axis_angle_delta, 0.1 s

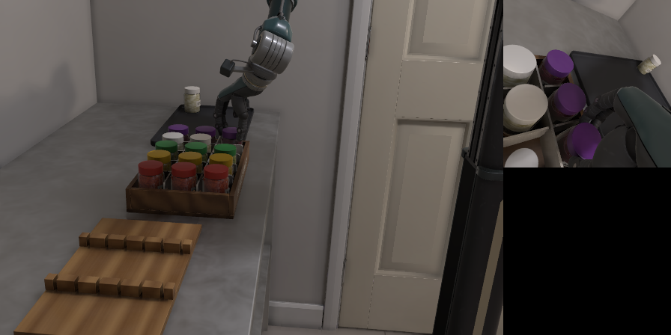R 440 -159 80, 1 0 -100, 70 -71 1, 39, tips 15 19 124, 24 73 125, 6 74 125, -10 42 56, -22 42 51. Base. Camera 316 1021 446, 6 -93 -36, -100 -8 3

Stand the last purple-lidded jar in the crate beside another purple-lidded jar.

position: -0.1 0.0 0.0; rotation: 0.04 1.00 -0.02 0.1; gripper: 3.9; thumb: 0.0 -0.1 0.0; index: 0.0 0.1 0.0; middle: 0.0 0.1 0.0; ring: 0.0 -0.1 0.0; little: 0.0 0.0 0.0
base: 0.0 0.0 0.0
